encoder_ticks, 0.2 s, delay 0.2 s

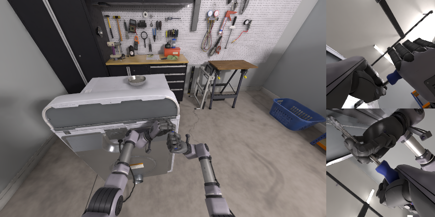R joints 34 -1 63 140 -91 93, 558 -54 969, -10 4 99, -5 100 -5, 0, tips 25 66 103, 22 42 65, 5 38 65, -11 34 63, -26 33 59. L joints 49 -4 40 124 -79 -98, 646 -55 901, 18 -98 -3, 0 3 -100, 0, tips 14 -44 124, 21 -50 126, 5 -45 123, -11 -50 122, -30 -54 109. Torso joints 262. Base. Head 0 40. Camera 244 0 1385, 77 0 -64, 0 -100 0
2430,2038,2765,3638,1010,3103,0,25,66,103,22,42,65,5,38,65,-11,34,63,-26,33,59,2611,2000,2507,3454,1148,928,0,14,-44,124,21,-50,126,5,-45,123,-11,-50,122,-30,-54,109,262,0,0,2048,2049,2503

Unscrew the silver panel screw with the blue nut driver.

2477,2056,3007,3126,903,3303,0,29,88,76,22,42,59,5,43,64,-11,36,58,-26,35,52,2612,2013,2511,3458,1147,937,0,21,-85,98,19,-24,111,5,-37,119,-11,-43,119,-29,-53,109,263,0,0,2048,2049,2503
